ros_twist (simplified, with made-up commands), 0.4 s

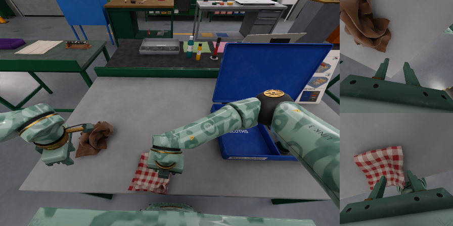R 265 25 71, 0 5 -100, -11 -99 -5, 57. L 286 368 129, -3 24 -97, -93 -37 -7, 40. Base. Head 2 50. Camera 137 3 565, 64 2 -77, 4 -100 0

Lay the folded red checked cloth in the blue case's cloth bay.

right_twist: {linear: {x: 0.000, y: 0.000, z: 0.000}, angular: {x: 0.00, y: 0.00, z: 0.00}}
right_gripper: {position: 0.057}
left_twist: {linear: {x: 0.018, y: 0.063, z: -0.001}, angular: {x: 0.01, y: 0.06, z: -0.71}}
left_gripper: {position: 0.043}
cmd_vel: {linear: {x: 0.000, y: 0.000}, angular: {z: 0.000}}
head: {pan: 0.00, tilt: 0.00}
